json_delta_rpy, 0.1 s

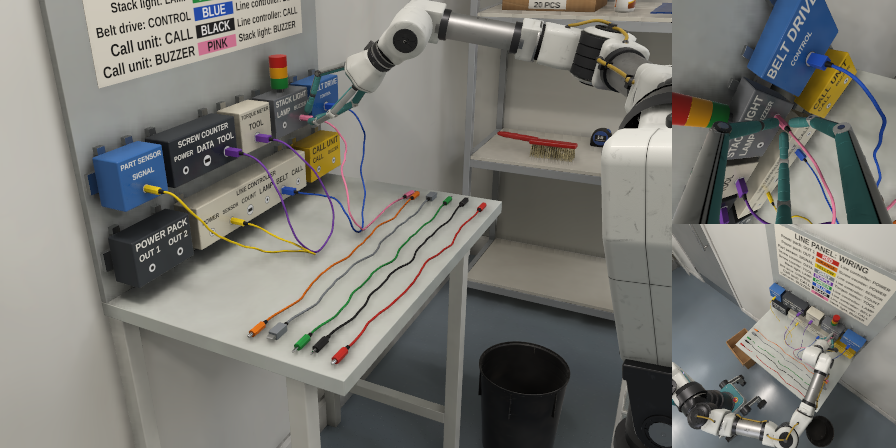R 818 -361 207, 77 7 -63, -63 -6 -78, 17, tips 0 -15 199, 13 8 199, -12 7 199. Base. Camera -56 759 584, 54 -73 -41, -81 -58 -4

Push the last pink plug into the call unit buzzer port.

{"arm": {"position": {"x": -1.7, "y": -0.1, "z": 5.0}, "grip": 0.06, "thumb": {"thumb_x": 0.0, "thumb_y": 4.9, "thumb_z": -1.3}, "index": {"index_x": -5.7, "index_y": -3.2, "index_z": -1.5}, "middle": {"middle_x": 5.7, "middle_y": -3.9, "middle_z": -1.5}}}
